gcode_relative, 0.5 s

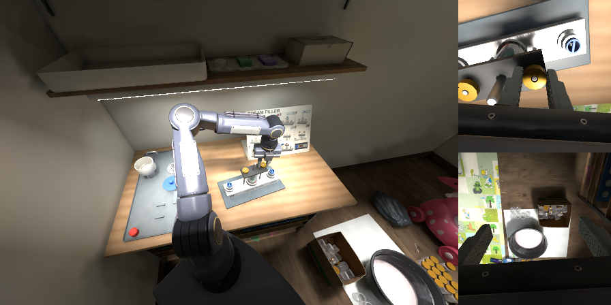R 326 -344 342, 0 0 -100, 47 88 0, 110. L 473 245 175, 0 0 -100, 70 -71 0, 29. Base. Head 43 47. Camera 31 55 749, 50 46 -73, 68 -73 0

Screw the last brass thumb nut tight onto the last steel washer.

T2 G91 G1 X0.4 Y0.2 Z-0.2 A-0.2 B0.2 C-58.0 S24.1
